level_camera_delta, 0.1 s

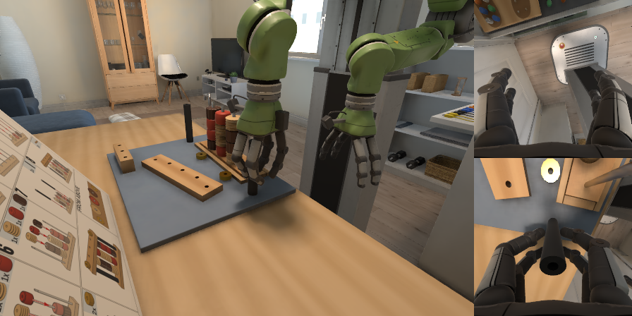R 47 244 447, 0 100 1, 71 0 71, 22, tips 19 -19 146, 18 19 146, -18 18 146, -18 -19 146. L 274 287 555, 0 100 0, -28 0 96, 126, tips 18 74 147, 18 -74 147, -18 -74 147, -18 74 147. Base. Camera 1095, 0 43 90, 100 0 0

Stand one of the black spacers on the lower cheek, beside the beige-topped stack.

R500521500499500500499t500499501i500501501m500502501r500498501 L500500500 B500500500
